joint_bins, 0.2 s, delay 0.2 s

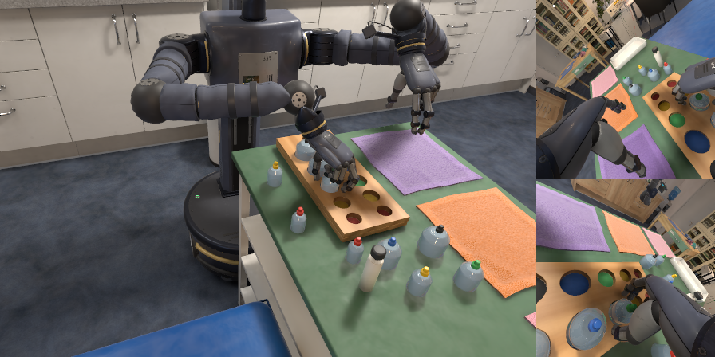R joints 94 20 -86 94 75 -63 33, 551 60 49, 0 0 -100, 70 72 0, 55, tips 15 12 124, 24 82 125, 6 82 125, -10 41 65, -21 39 59. L joints 100 54 -66 110 76 -97 52, 523 233 189, 0 0 -100, -100 0 0, 96, tips 15 12 123, 23 -106 124, 6 -106 125, -10 -40 66, -21 -39 60. Torso joints 452. Base. Camera 1148 -320 600, -73 27 -63, 30 95 5

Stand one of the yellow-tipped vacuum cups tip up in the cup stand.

138 128 130 125 139 123 125 147 128 128 128 128 128 128 128 128 128 128 128 128 128 128 128 128 128 128 128 128 128 128 255 128 128 128 128 128 128 128 128 128 128 128 128 128 128 128 127 128 128 128
